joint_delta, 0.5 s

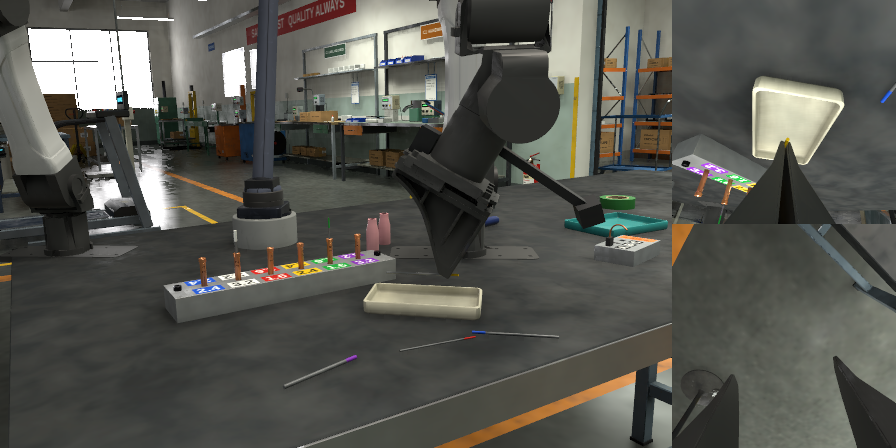R joints 1 22 78 79 92 3, 393 -297 123, 3 -4 -100, 3 100 -4, 75. L joints -4 -3 125 65 61 -106, 287 272 44, -8 -49 -87, 99 -17 0, 1. Camera 868 245 208, -97 -15 -20, -14 99 -3

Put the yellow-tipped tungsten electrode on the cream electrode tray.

L498507509488500493499
